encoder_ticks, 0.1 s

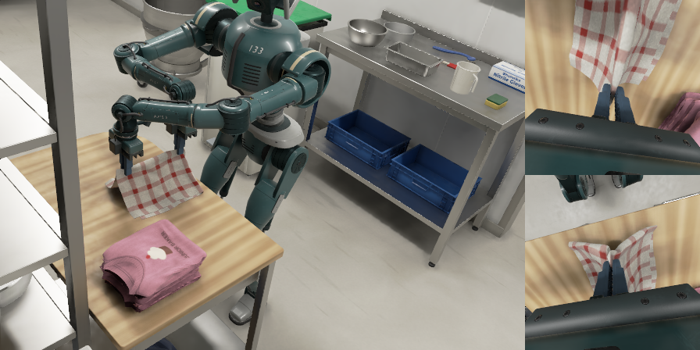R joints 73 17 -86 111 74 -95 93, 348 0 923, 1 0 -100, 1 100 0, 3. L joints 85 5 -96 60 89 -82 -125, 545 3 923, -1 -1 -100, 0 100 -1, 10. Torso joints 424. Base. Camera 1255 1126 1892, -62 -52 -58, -71 69 14
2878,2241,1070,3306,2888,970,3108,3,3018,2105,961,2727,3064,1111,623,10,424,0,0,2048

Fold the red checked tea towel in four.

2883,2240,1076,3308,2895,965,3109,2,3023,2107,964,2732,3066,1106,625,5,424,0,0,2048
